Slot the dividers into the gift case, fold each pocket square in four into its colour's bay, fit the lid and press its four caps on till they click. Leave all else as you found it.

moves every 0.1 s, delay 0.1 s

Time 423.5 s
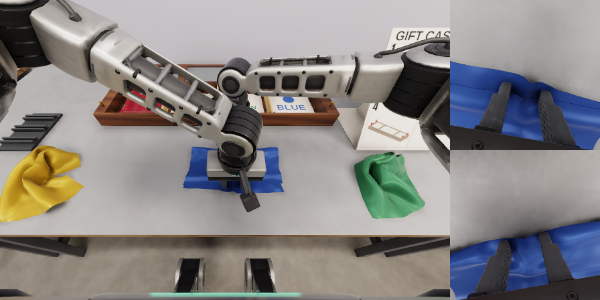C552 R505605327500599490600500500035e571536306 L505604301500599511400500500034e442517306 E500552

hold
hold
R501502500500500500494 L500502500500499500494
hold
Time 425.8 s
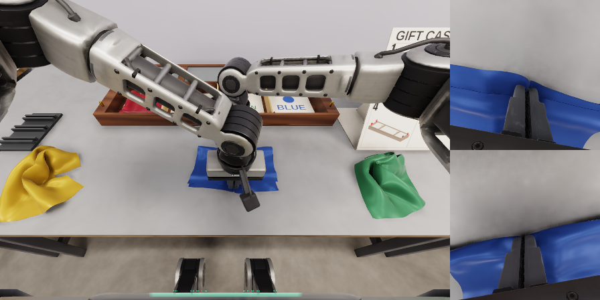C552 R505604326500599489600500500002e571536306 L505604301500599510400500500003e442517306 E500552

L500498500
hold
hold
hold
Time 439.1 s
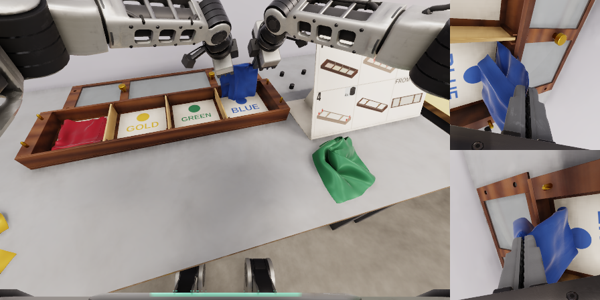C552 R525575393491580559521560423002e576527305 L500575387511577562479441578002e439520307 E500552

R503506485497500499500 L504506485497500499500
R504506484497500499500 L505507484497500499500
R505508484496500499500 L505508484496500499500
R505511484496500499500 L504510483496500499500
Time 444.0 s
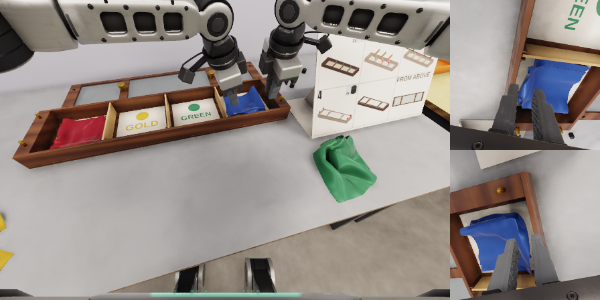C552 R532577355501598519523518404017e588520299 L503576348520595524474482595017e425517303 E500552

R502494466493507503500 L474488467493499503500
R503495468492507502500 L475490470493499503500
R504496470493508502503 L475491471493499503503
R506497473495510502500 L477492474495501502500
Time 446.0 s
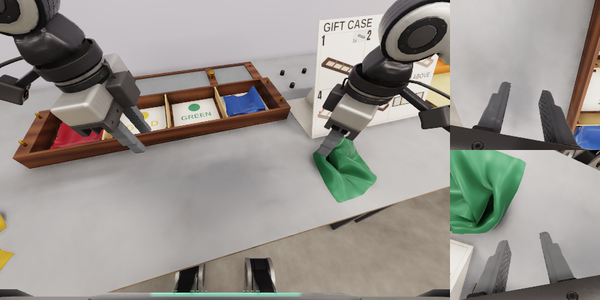C552 R555576307499600501431500428036e619522271 L460564301517598505498495600035e383516272 E500552

R516512487499516500500
R517513487499515500500 L500500500
R517512487500515500500
R516512488500516500500
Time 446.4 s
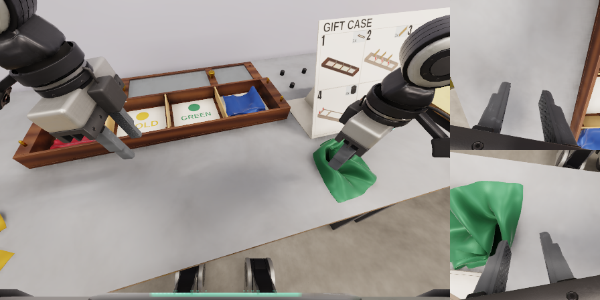C552 R562581301500600500415500447036e624526262 L458564299517598505499495600035e382516271 E500552

R516512488500516500500
R517512488500516500500
R516512488500515500500
R509507493500509500500
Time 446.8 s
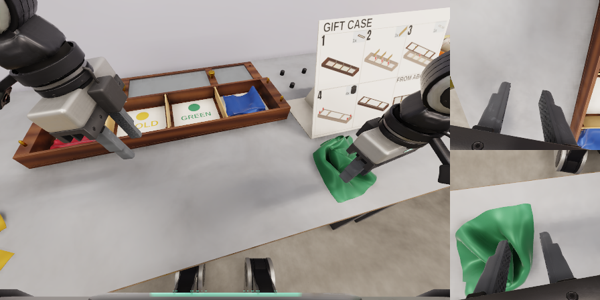C552 R570587296500600500405500469036e628529251 L458564300517598505499495600035e382516271 E500552

R503502498
hold
hold
R500513501
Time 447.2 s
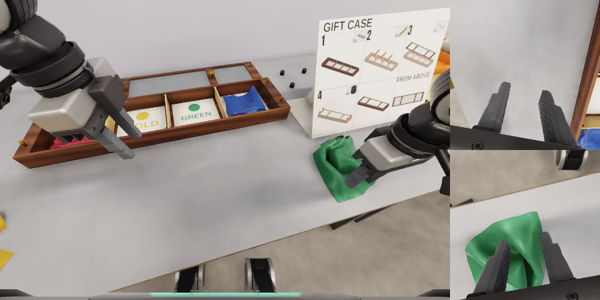C552 R571588295500600500403500474036e628529250 L458564300517598505499495600035e382516271 E500552

R500527501
R501532501
R501529501
R501520501500500500500
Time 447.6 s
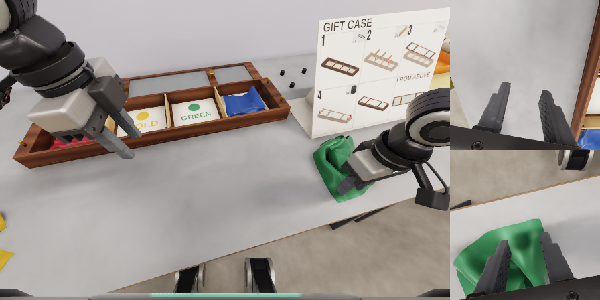C552 R572601295500600500403500474036e628532252 L458564300517598505499495600035e382516271 E500552

R500510500
R500506501
R500505500e499498504
R500503500
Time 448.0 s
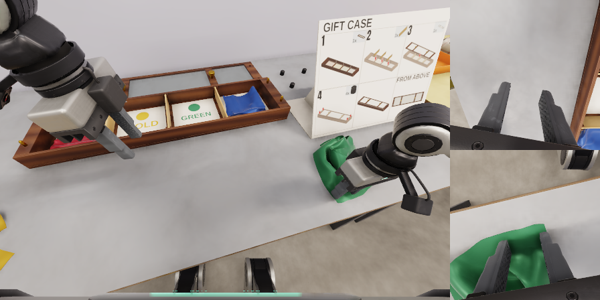C552 R572604295500600500403500474036e628532253 L458564300517598505499495600035e382516271 E500552

hold
hold
R500502500500500500493
hold
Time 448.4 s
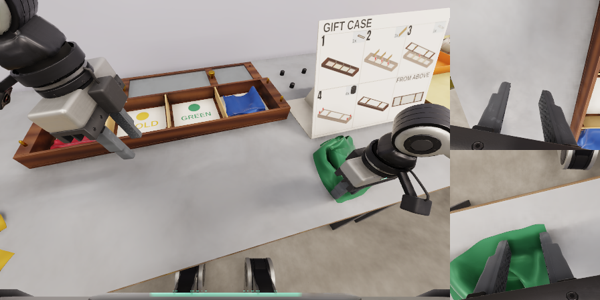C552 R572604295500600500403500474029e628531253 L458564300517598505499495600035e382516271 E500552

hold
hold
R500502499500500500494
hold
hold
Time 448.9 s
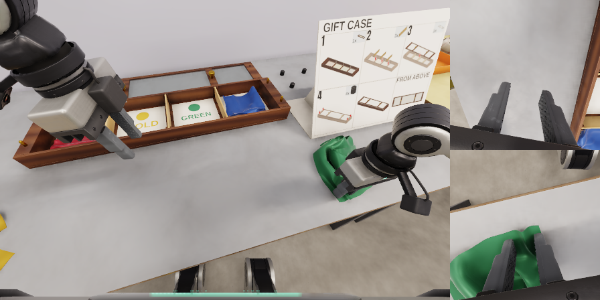C552 R572604295500600501403500474023e628531253 L458564300517598505499495600035e382516271 E500552

hold
R500502499499500500494
hold
hold
hold
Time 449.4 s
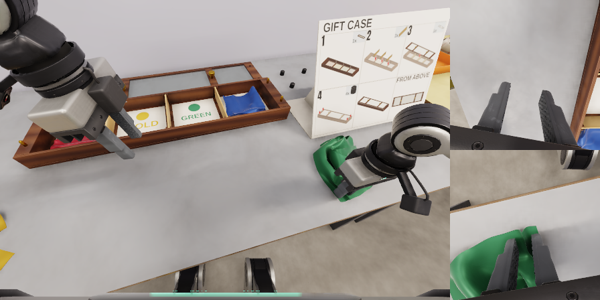C552 R571604295500600500403500474017e628531253 L458564300517598505499495600035e382516271 E500552

R501502499500500500494
hold
hold
hold
R501502499499500500496
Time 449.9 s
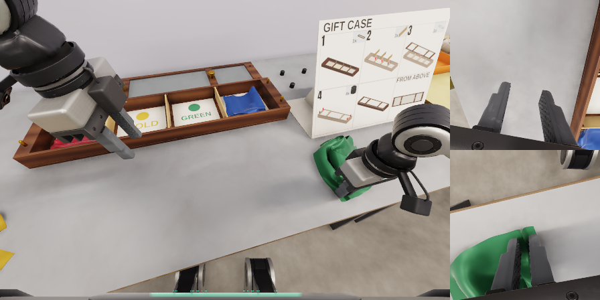C552 R572604295500600500403500474012e628531253 L458564300517598505499495600035e382516271 E500552

hold
R500502500
hold
R501502500500500500495
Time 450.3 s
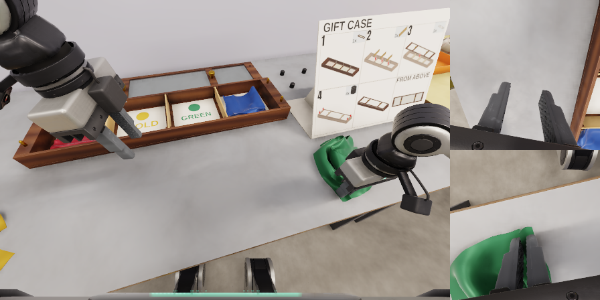C552 R571604295500600500404500474006e628531253 L458564300517598505499495600035e382516271 E500552

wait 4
R500501499
R500500499
R501499499
R501498500
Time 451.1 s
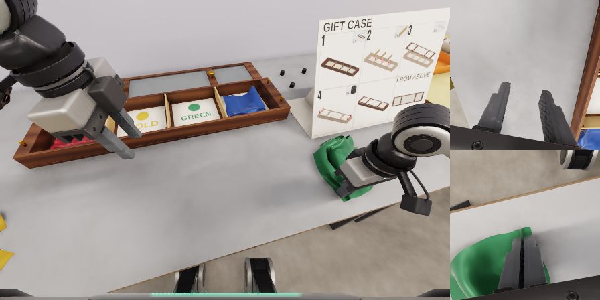C552 R572604295500600500404500474002e628531253 L458564300517598505499495600035e382516271 E500552

R500499500
hold
hold
R498488502500498500500
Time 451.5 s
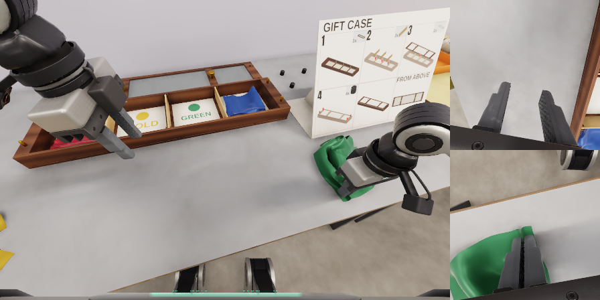C552 R572604295500600500403500474002e628531253 L458564300517598505499495600035e382516271 E500552

R495477504500496500500
R494473505500495500500
R495474505500495500500
R495473505500496500500
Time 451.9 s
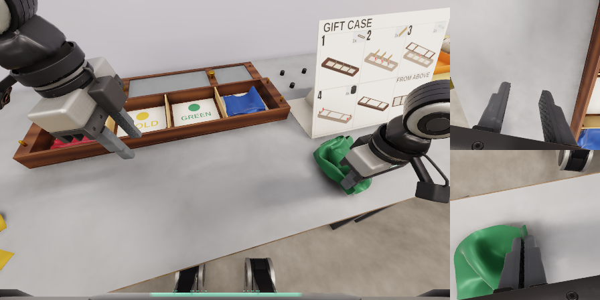C552 R570593297500600500406500467002e627529254 L458564300517598505499495600035e382516271 E500552

R494472505500496500500
R492471505500495500500
R491470505500495500500
R489468505500490500500
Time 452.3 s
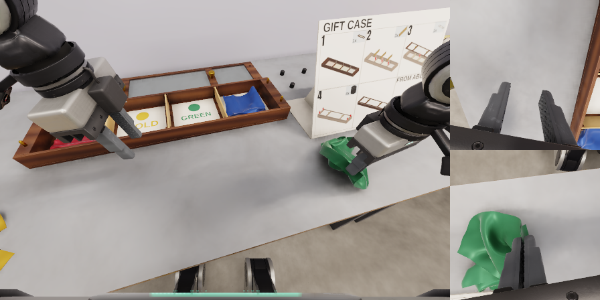C552 R566580299500600500408500461002e626526258 L458564300517598505499495600035e382516271 E500552

R488465505500485500500e493483514
R486463505499484500500
R485461505499484500500
R484461505500483500500
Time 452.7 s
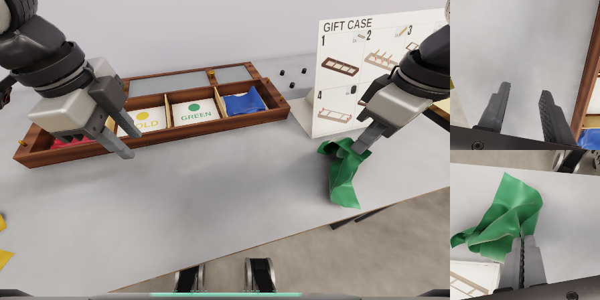C552 R560563301500600500420500440002e622518265 L458564300517598505499495600035e382516271 E500552

R483460505500483500500
R483460505500483500500
R482461504500483500500
R481463504500484500500
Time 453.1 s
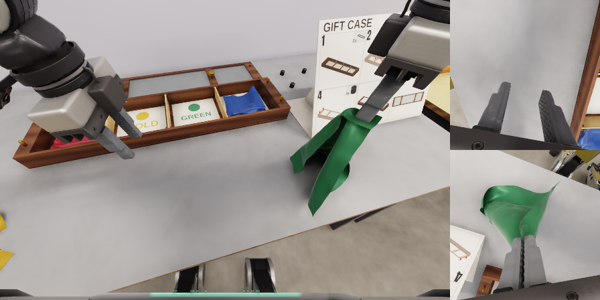C552 R553545303500600500438500421002e615510273 L458564300517598505499495600035e382516271 E500552

R480465503500484500500e480478515
R477468502500483500500e480476512
R475471500500483500500e478473509
R473474499500483500500e476473508
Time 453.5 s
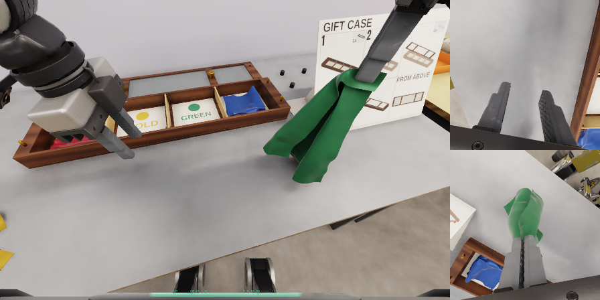C552 R543531304500600499460499408002e606499279 L458564300517598505499495600035e382516271 E500552

R471475499500483500500e475473506
R470476499501483500500e474477507
R470476498501483500500e473481508
R471476498500483500500e472479504
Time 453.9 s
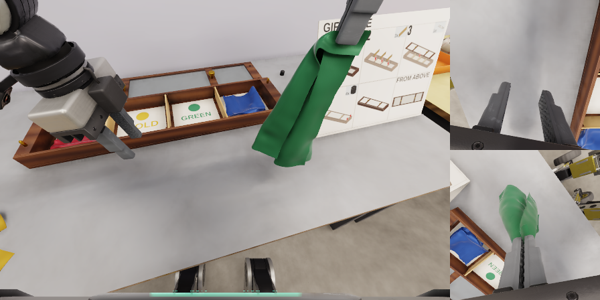C552 R530520303500600500486500401002e594489282 L458564300517598505499495600035e382516271 E500552

R472478498500485500500e474480501
R483487498500491501500e484489500
R495496499
hold
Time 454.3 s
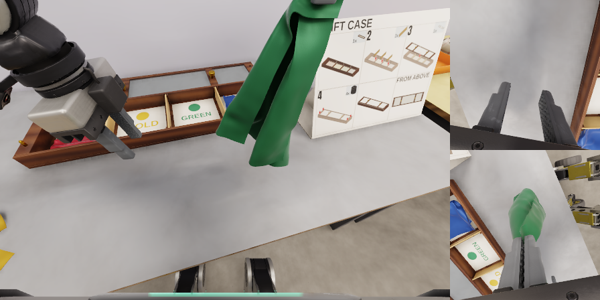C552 R522513303500600500500500400002e587483282 L458564300517598505499495600035e382516271 E500552

R500500501500500500500
hold
R500501500
B499500507
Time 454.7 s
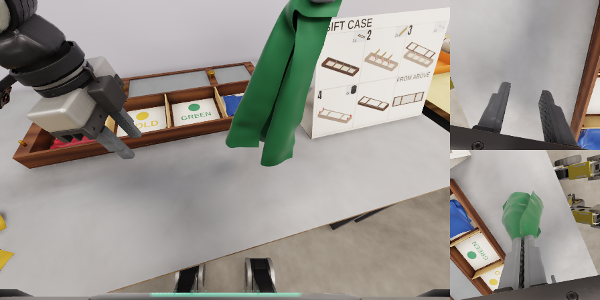C552 R522513303500600500500500400002e587484283 L458564300517598505499495600035e382516271 E500552

B497500522
B494500540
L499500499 B493500553
R499499500 L499500499 B492499559
